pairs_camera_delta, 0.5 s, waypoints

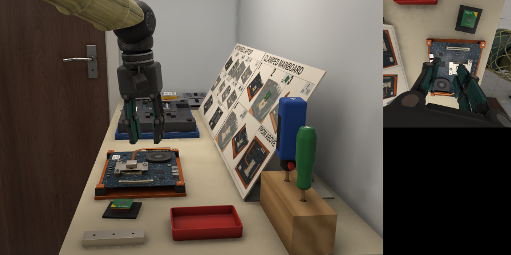R -96 10 881, 8 94 33, -98 2 17, 40. Base. Camera 365, 0 -97 -26

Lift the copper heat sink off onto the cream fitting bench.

position x=-38 y=+21 z=+32 rotation rx=-4.4 ry=-14.8 rz=+0.4 grip=-5 | base forward=+0 left=+0 turn_left=+0.0
